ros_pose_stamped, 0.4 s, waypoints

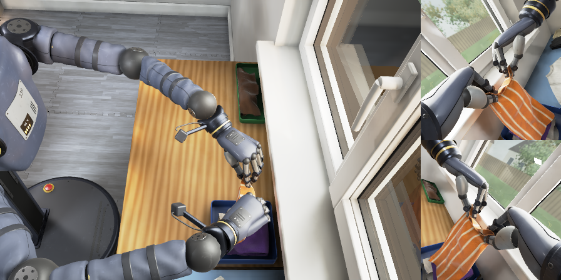R 718 -261 1014, 32 39 -86, 64 59 50, 0, tips 15 38 126, 21 51 126, 4 52 126, -12 47 121, -27 49 110. L 716 -179 1013, 32 -38 -87, -65 58 -49, 0, tips 16 -39 126, 22 -53 126, 4 -49 126, -13 -47 122, -27 -49 109. Base. Camera 577 -668 1846, 4 59 -80, 100 0 5
right_pose: {position: {x: 0.7178, y: -0.2607, z: 1.0143}, orientation: {x: 0.380, y: 0.888, z: 0.251, w: 0.072}}
right_gripper: {position: 0.0000}
right_thumb: {thumb_x: 0.0152, thumb_y: 0.0380, thumb_z: 0.1255}
right_index: {index_x: 0.0213, index_y: 0.0513, index_z: 0.1259}
right_middle: {middle_x: 0.0037, middle_y: 0.0516, middle_z: 0.1257}
right_ring: {ring_x: -0.0122, ring_y: 0.0473, ring_z: 0.1214}
right_little: {little_x: -0.0271, little_y: 0.0493, little_z: 0.1096}
left_pose: {position: {x: 0.7156, y: -0.1789, z: 1.0132}, orientation: {x: -0.387, y: 0.885, z: -0.248, w: 0.072}}
left_gripper: {position: 0.0000}
left_thumb: {thumb_x: 0.0155, thumb_y: -0.0388, thumb_z: 0.1258}
left_index: {index_x: 0.0219, index_y: -0.0532, index_z: 0.1265}
left_middle: {middle_x: 0.0037, middle_y: -0.0493, middle_z: 0.1261}
left_ring: {ring_x: -0.0128, ring_y: -0.0466, ring_z: 0.1219}
left_little: {little_x: -0.0275, little_y: -0.0489, little_z: 0.1090}
base: {forward: 0.0000, left: 0.0000, turn_left: 0.000}

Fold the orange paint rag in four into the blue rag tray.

right_pose: {position: {x: 0.7234, y: -0.2612, z: 1.0138}, orientation: {x: 0.382, y: 0.886, z: 0.253, w: 0.078}}
right_thumb: {thumb_x: 0.0171, thumb_y: 0.0621, thumb_z: 0.1161}
right_index: {index_x: 0.0196, index_y: 0.0371, index_z: 0.1199}
right_middle: {middle_x: 0.0040, middle_y: 0.0445, middle_z: 0.1222}
right_ring: {ring_x: -0.0122, ring_y: 0.0472, ring_z: 0.1214}
right_little: {little_x: -0.0270, little_y: 0.0492, little_z: 0.1096}
left_pose: {position: {x: 0.7219, y: -0.1788, z: 1.0139}, orientation: {x: -0.391, y: 0.883, z: -0.248, w: 0.075}}
left_thumb: {thumb_x: 0.0155, thumb_y: -0.0529, thumb_z: 0.1215}
left_index: {index_x: 0.0206, index_y: -0.0441, index_z: 0.1238}
left_middle: {middle_x: 0.0042, middle_y: -0.0446, middle_z: 0.1232}
left_ring: {ring_x: -0.0128, ring_y: -0.0465, ring_z: 0.1218}
left_little: {little_x: -0.0275, little_y: -0.0491, little_z: 0.1087}
base: {forward: 0.0001, left: 0.0000, turn_left: 0.001}
